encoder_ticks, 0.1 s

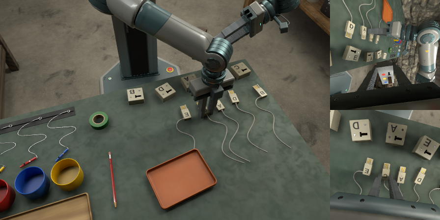R joints 95 -16 -118 44 -64 73 43, 688 162 13, 0 0 -100, -21 98 0, 24. L joints 76 75 -83 117 -41 41 -140, 530 225 161, 18 -88 -43, 36 -35 87, 54. Torso joints 643. Camera 1198 -74 770, -58 11 -81, 19 98 -1
3127,1864,701,2547,1316,2882,2536,24,2911,2907,1100,3375,1581,2517,459,54,643

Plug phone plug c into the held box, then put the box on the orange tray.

3126,1862,701,2544,1316,2883,2534,0,2911,2907,1101,3375,1582,2518,458,44,643
